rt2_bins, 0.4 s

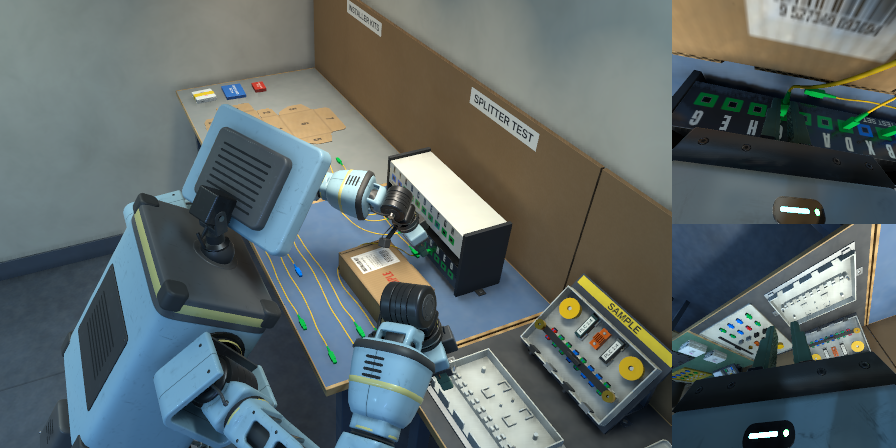R 449 -417 272, 37 -10 -92, 29 96 1, 19. L 731 124 61, 44 0 -90, 0 100 0, 11. Base. Camera -5 -982 1149, 31 73 -61, 92 -39 0

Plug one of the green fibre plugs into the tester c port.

0 128 128 128 128 128 128 210 132 129 128 128 128 128 255 128 128 128
